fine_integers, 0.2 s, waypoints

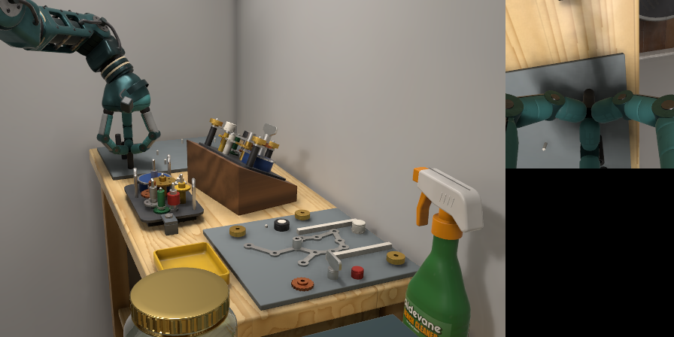R 443 -2 40, 0 0 -100, -22 98 0, 7, tips 0 -13 136, 10 6 136, -10 6 136. Base. Camera -384 -744 379, 83 46 -32, 49 -87 1
44271,-214,3957,3417,-31225,1,682,0,-1264,13575,964,556,13617,-984,568,13611,0,0,0

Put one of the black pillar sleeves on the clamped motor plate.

44253,-228,3880,3414,-31219,-2,0,0,-766,13282,259,154,13117,-281,167,13113,-9,0,1
